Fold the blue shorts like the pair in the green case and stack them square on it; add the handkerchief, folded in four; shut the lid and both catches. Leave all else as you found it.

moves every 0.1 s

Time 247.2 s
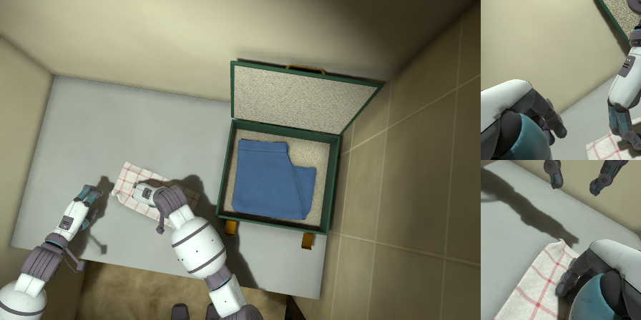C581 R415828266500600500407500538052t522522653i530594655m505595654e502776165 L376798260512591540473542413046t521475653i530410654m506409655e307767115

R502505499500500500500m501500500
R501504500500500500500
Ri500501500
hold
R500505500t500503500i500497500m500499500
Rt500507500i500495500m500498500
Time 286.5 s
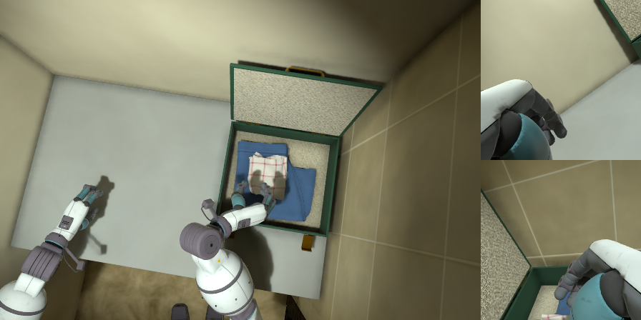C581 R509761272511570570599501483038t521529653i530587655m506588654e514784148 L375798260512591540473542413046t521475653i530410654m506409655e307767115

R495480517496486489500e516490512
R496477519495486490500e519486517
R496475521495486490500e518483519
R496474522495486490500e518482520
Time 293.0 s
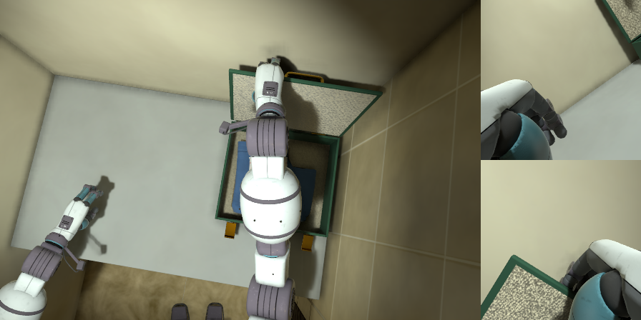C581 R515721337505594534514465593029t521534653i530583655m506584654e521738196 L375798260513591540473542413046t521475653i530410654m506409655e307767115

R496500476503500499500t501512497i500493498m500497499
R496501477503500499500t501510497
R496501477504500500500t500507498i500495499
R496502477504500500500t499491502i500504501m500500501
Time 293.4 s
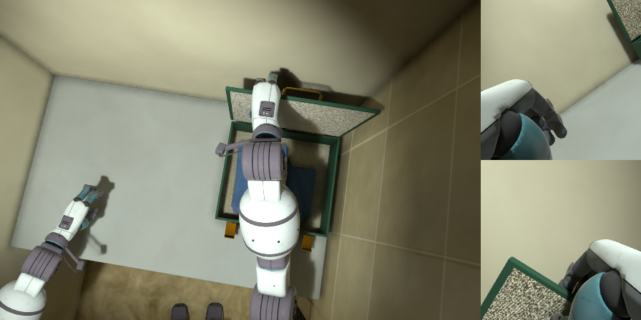C581 R514721327506591540514460590013t523545650i530576653m506581653e523747189 L375798260513591540473542413046t521475653i530410654m506409655e307767115

R497502477503500499500i500505502
R496502477503500499500
R496503477503500500500
R496506477503499500500
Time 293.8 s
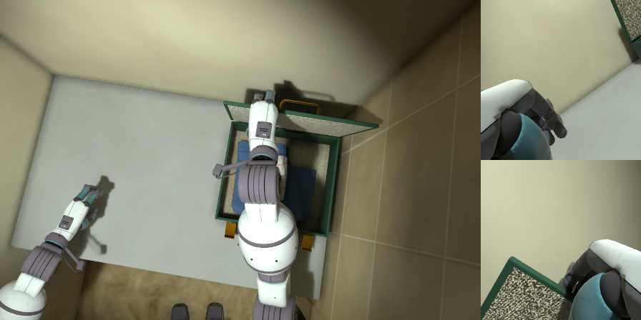C581 R512722317507589545514455588026t521535653i530581655m506582654e525756181 L375798260513591540473542413046t521475653i530410654m506409655e307767115

R496505478503499499500
R497504482503500499500
R498503487
hold
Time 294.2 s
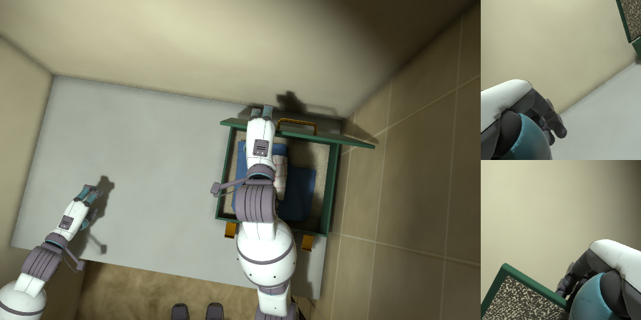C581 R511723309507587549513451586027t521534653i530581655m506582654e527762174 L375798260513591540473542413046t521475653i530410654m506409655e307767115

R500501499500500500500
hold
Rt500501501
R500500499
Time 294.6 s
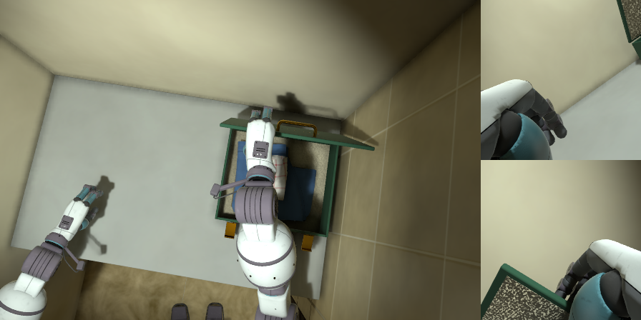C581 R511724309507587549513451586027t521534653i530581655m506582654e527763174 L375798260513591540473542413046t521475653i530410654m506409655e307767115

R499502493501500500500
R498505487502500500500t500501500
R497508478504500499500
R495509472505500499500t500501499
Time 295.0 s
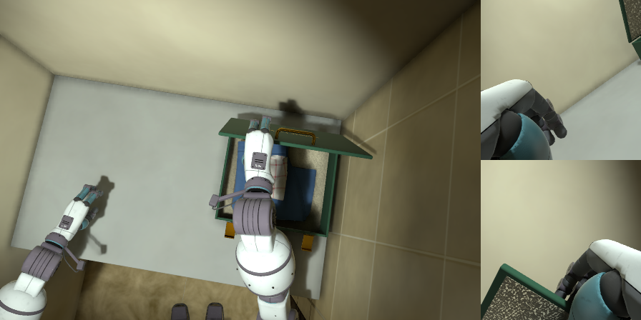C581 R510725304508585552513448584026t521535654i530581655m506582654e527767169 L375798260513591540473542413046t521475653i530410654m506409655e307767115

R494512469505500499500
R495512469505500499500
R495514470505500499500
R495516471505500499500
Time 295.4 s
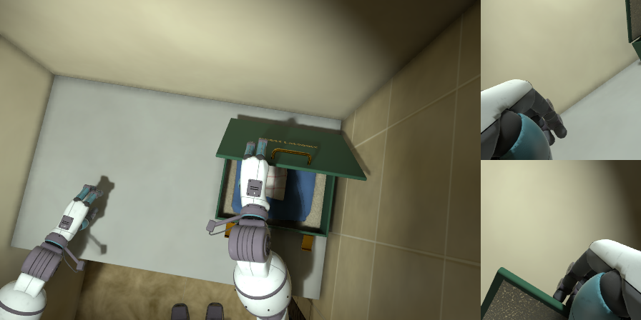C581 R508731289509580559512440579027t521534653i530581655m506582654e528777155 L375798260513591540473542413046t521475653i530410654m506409655e307767115

R495518472505500499500
R495519473505500499500
R495520474504500499500
R496521474504500499500
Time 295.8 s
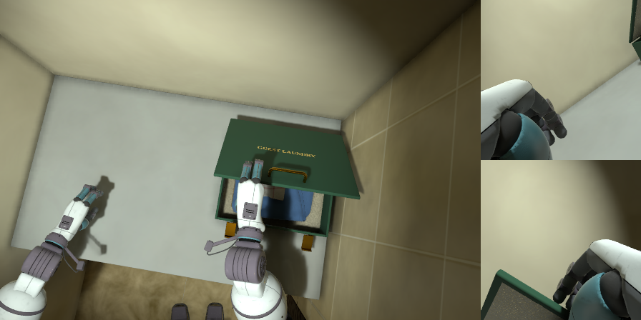C581 R506739278510576565511435575027t521534653i530581655m506582654e527785139 L375798260513591540473542413046t521475653i530410654m506409655e307767115

R496521475504500499500e498514462
R495523476503500500500e497513462
R496524477503500500500t500502500e495511463
R496524478e493510463
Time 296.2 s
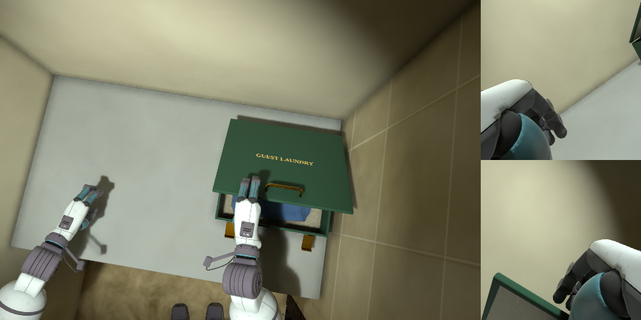C581 R505749268510572568511431572027t521534654i530581655m506582654e526791122 L376798260513591540473542413046t521475653i530410654m506409655e307767115

R496526479502500499500t501503499e492509464
R497525480502500499500e492508464
R497528481502500500500e490508464
R497526482502500500500e489506465
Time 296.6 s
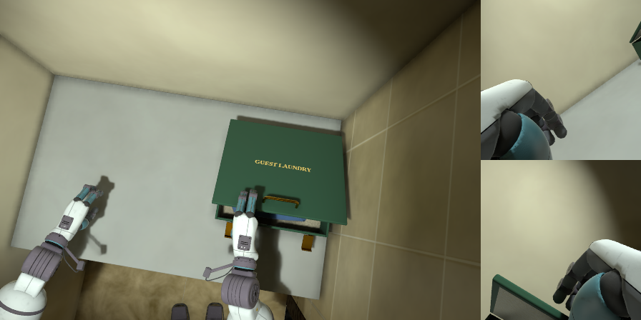C581 R503760259510570571511429569026t522535653i530581655m506582654e523795106 L375798260513591540473542413046t521475653i530410654m506409655e307767115

R497529483502500499500t500503500e488505466
R497529484e486504467
R497531485502500500500e485503468
R498529487e493501471
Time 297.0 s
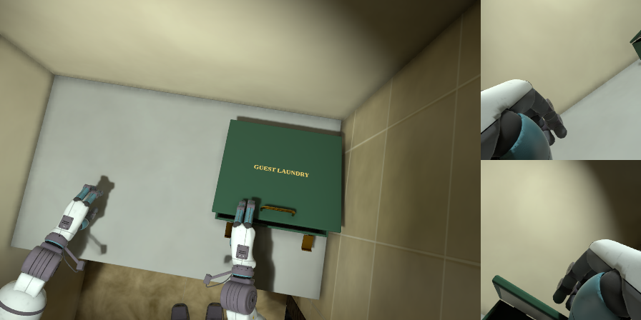C581 R502772253511568573510426567026t522535653i530581655m506582654e517796092 L375798260513591540473542413046t521475653i530410654m506409655e307767115

R498531488502500500500e499499474
R498530489502500499500e501498477
R499524491502500499500e502498483
R499517494e500499489
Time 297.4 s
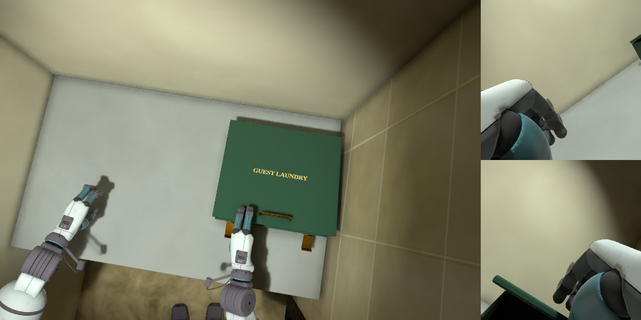C581 R502784249512565575510424565025t522535653i530581655m506581654e517796082 L376798260513591540473542413046t521475653i530410654m506409655e307767115

R499509497t499501500e499499495
R500502499e499499499
Re501500500
Rt500502499
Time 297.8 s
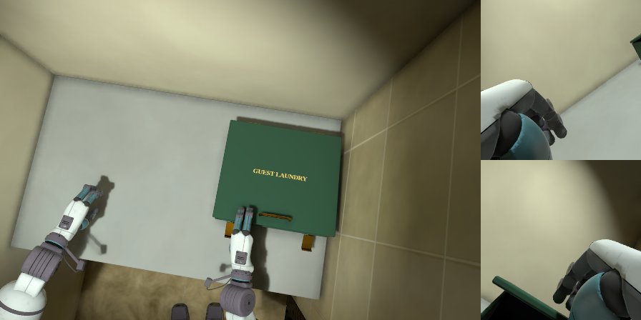C581 R502786248512566575510425565026t521534654i530581655m506581654e516796081 L375798260513591540473542413046t521475653i530410654m506409655e307767115

hold
hold
hold
R500502499e503499499
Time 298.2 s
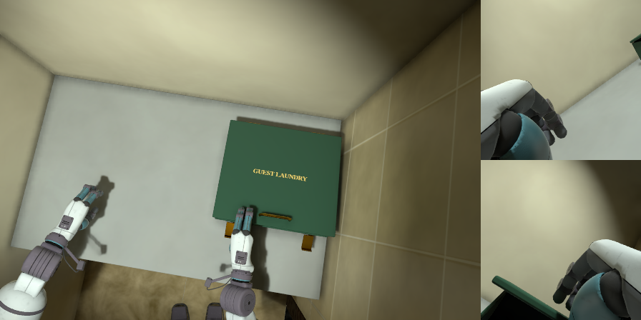C581 R502785249512566575510424565026t521535653i530581655m506581654e516796081 L375798260512591540473542413046t521475653i530410654m506409655e307767115

R500505498e504498498
R500508497501500500500e503498495
R499511496e502499494
R499512496e500499494
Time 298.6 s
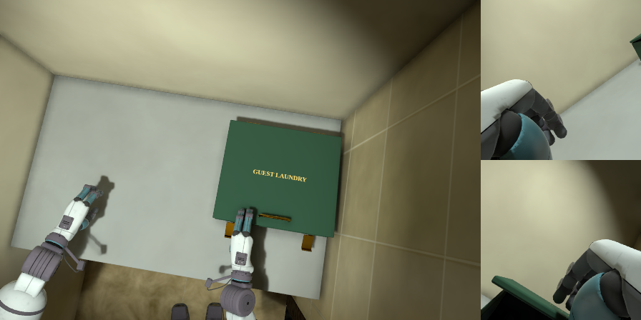C581 R502790247512565575510424564026t521535653i530581655m506581654e517795079 L376798260513591540473542413046t521475653i530410654m506409655e307767115

R499511497e500499495
R499510497e500499496
R499513497t500502500e501499495
R500509498e499500497
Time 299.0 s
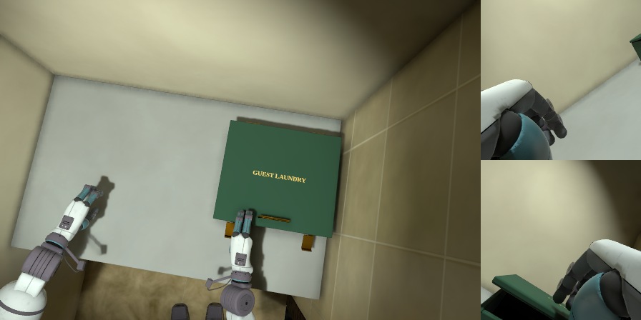C581 R501794246512565575510424564027t521534653i530581655m506581654e517795077 L376798260512591540473542413046t521475653i530410654m506409655e307767115

R500505499e497500498
Rt501503499e499500498
hold
hold
hold
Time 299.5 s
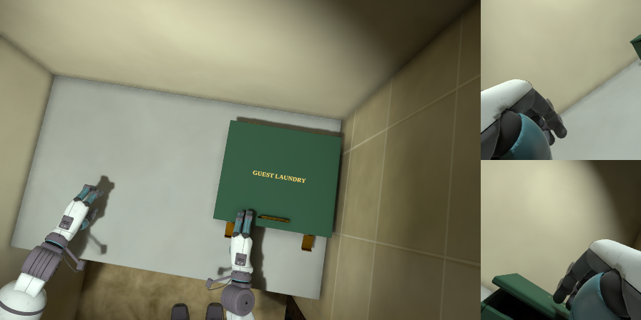C581 R501796246512565575510424564026t521535653i530581655m506581654e516795076 L375798260512591540473542413046t521475653i530410654m506409655e307767115

R499500498e503500499
R499501496501501500500t500503500e505499497
R499502495e506498496
R499500496e505498497
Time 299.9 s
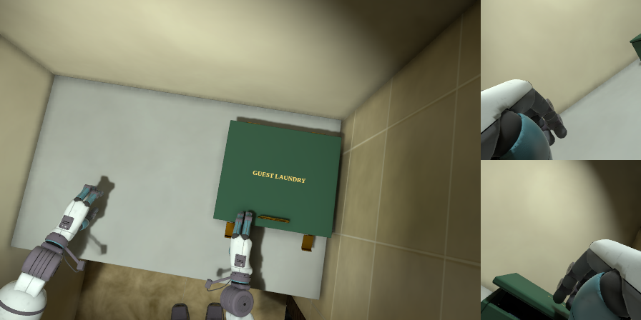C581 R501796245512564576510423563026t521535653i530581655m506581654e517795075 L375798260513591540474542413046t521475653i530410654m506409655e307767115

R499502496e502499496
R499503496e499499496
R499503496e497500496
R500503496t500499500e497500496
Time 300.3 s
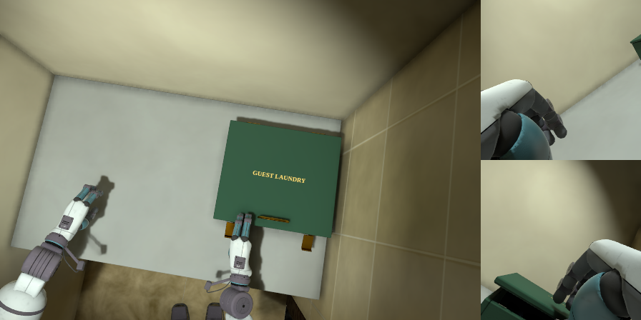C581 R501797244512564576510423563024t521537653i530581655m506581654e517794074 L375798260513591540473542413046t521475653i530410654m506409655e307767115

R500505496t500499500e497500495
R499502497t500495501e497500496
R499503496t500494501e497499495
R500502496t500497500e499499495
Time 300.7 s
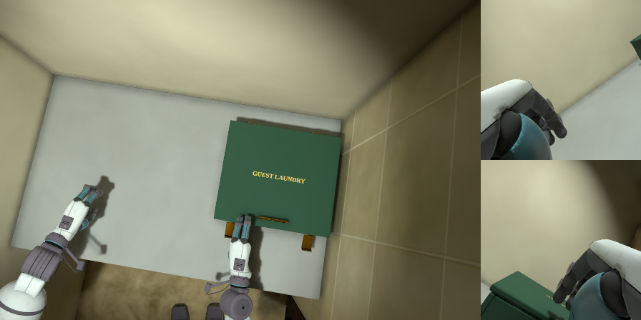C581 R500799242512564576510423563025t522536653i530581655m506581654e516794072 L375798260512591540473542413046t521475653i530410654m506409655e307767115

R500500496t500499500e502499496
R499502495e506498496
Re505499498
hold
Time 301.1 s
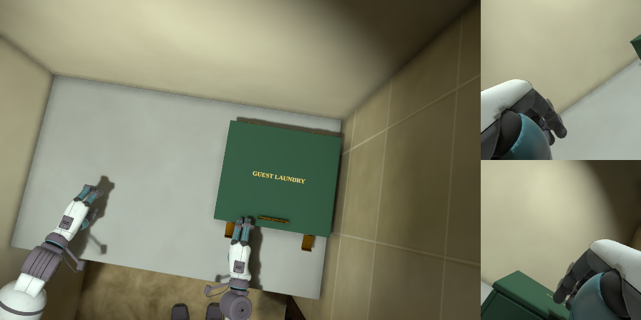C581 R500798240512564576510423563026t522535653i530581655m506582654e517794070 L375798260513591541474542413046t521475653i530410654m506409655e307767115

hold
hold
hold
hold
R500500499t500497500i500504500m500503500
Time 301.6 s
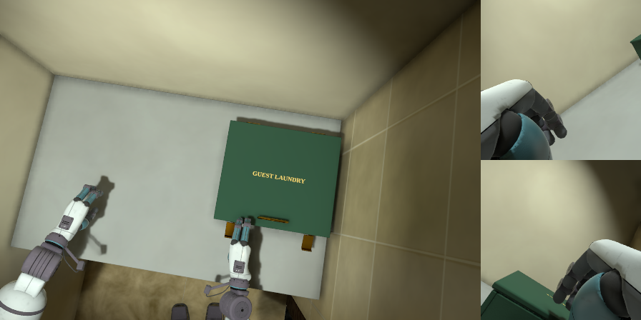C581 R500799240512564576510423563026t522535653i530581655m506581654e517794070 L375798260513591540473542413046t521475653i530410654m506409655e307767115

R500500497t500493500i500507500m500507500
R500500495t500490500i500510500m500510500
R500500494t500489500i500511500m500511500
R500501494501499500500t500489500i500511500m500511500
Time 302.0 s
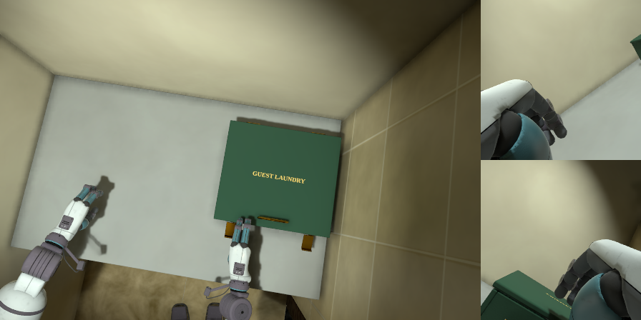C581 R500799238512564576510423563047t521525653i530592655m506592654e517793068 L375798260513591540473542413046t521475653i530410654m506409655e307767115

R500501494t500489500i500510500m500510500e502498494
R500501494t500489500i500510500m500510500e507497495
R500501494t500489500i500511500m500510500e507497495
R500501494501500500500t500489500i500511500m500511500e501498494
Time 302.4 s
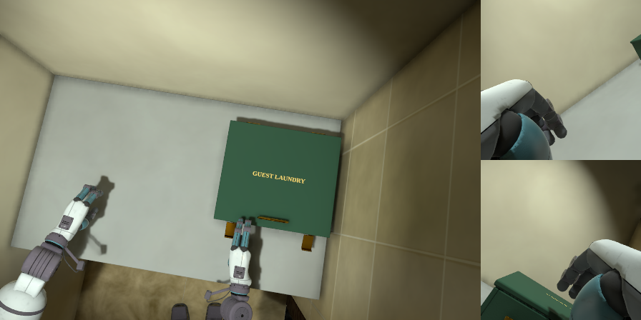C581 R500799236512563577510423563074t521511653i530606655m506605655e518792066 L375798260513591540473542413046t521475653i530410654m506409655e307767115

R499502494t500489500i500511500m500511500
R499502494t500489500i500510500m500511500
R499501495t500489500i500510500m500511500
R499502495501500500500t500492500i500507500m500508500e495499493
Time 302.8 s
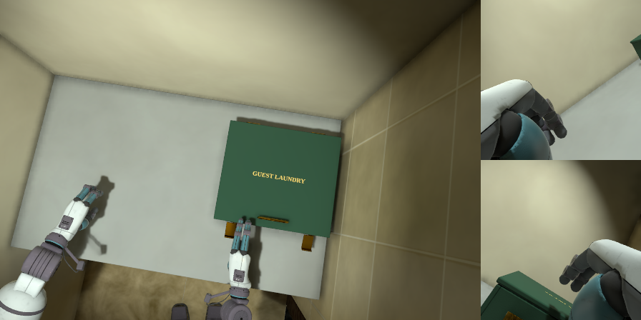C581 R500800233512563577510422562104t521496653i530620655m506620655e517792063 L375798260513591540474542413046t521475653i530410654m506409655e307767115

R499503494e497498493
R499504494501500499500e498498493
R499504495501500499500e498499494
R499504496502500500500e497499495
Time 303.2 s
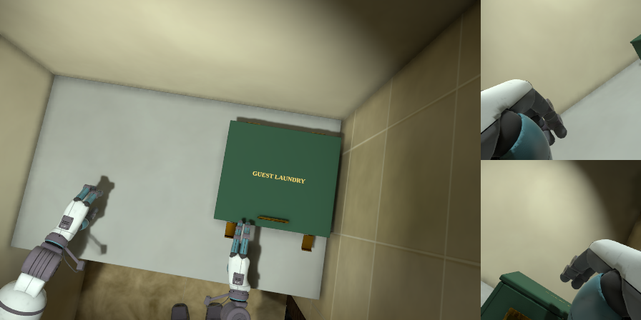C581 R499801231512561578509421561112t521492653i530624655m506624655e516791060 L376798260513591540473542413046t521475653i530410654m506409655e307767115

R498504496e494500495
R497504497502500500500e495500496
R497507497e496500496
R497504498e499499498
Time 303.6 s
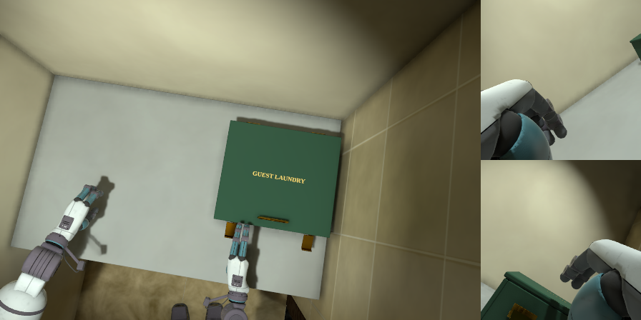C581 R499803230512559580509419559112t521492653i530624655m506624655e514791058 L375798260513591540474542413046t521475653i530410654m506409655e307767115

R497505498501500500500e502499499
R497506498e505499500
R497507499501500499500e507499501
R497503501e509499503
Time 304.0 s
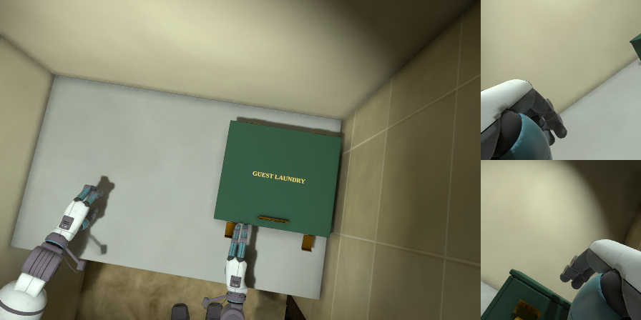C581 R497805229512558580509419557112t521492653i530624655m506624655e515791058 L375798260512591540473542413046t521475653i530410654m506409655e307767115

R498503500501500500500e511498503
hold
R500500500
hold
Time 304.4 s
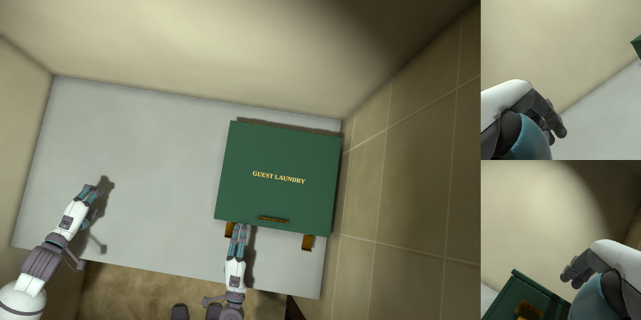C581 R497806229512557581509418557112t521492653i530624655m506624655e518790059 L376798260512591540473542413046t521475653i530410654m506409655e307767115

hold
R496501501
R492502502
R487503503
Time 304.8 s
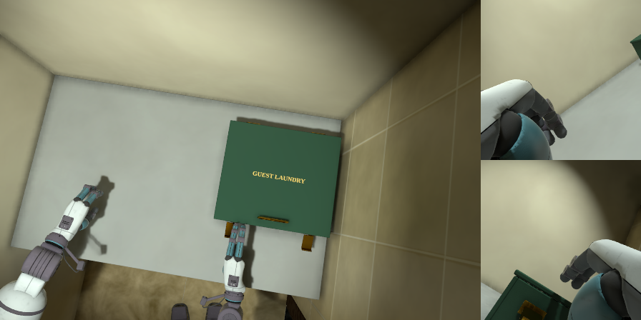C581 R496806229512557581509418557112t521492653i530624655m506624655e517791060 L375798260512591540473542413046t521475653i530410654m506409655e307767115

R485503505e501503509
R486503509e506503514
R491502513e509503518
R496500517e506504519
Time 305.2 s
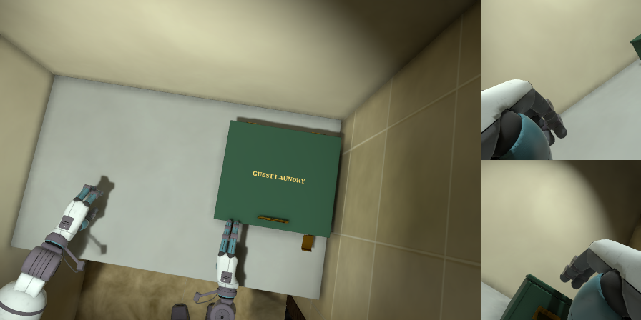C581 R490807233512557581509418556112t521492653i530624655m506624655e518792065 L375798260512591540474542413046t521475653i530410654m506409655e307767115

R501501517
R502500514
R502498511
R501500505
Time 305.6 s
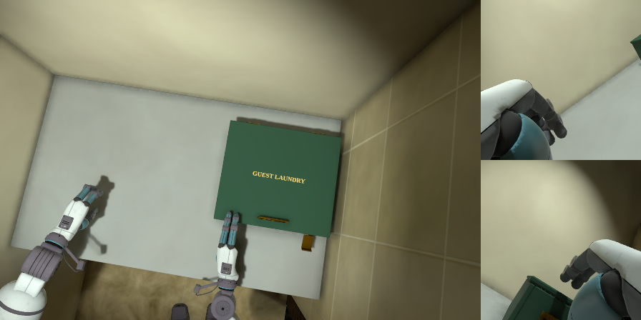C581 R490807239512557581509418557112t521492653i530624655m506624655e518794071 L375798260512591540474542413046t521475653i530410654m506409655e307767115

hold
hold
hold
R501498502
R501496503
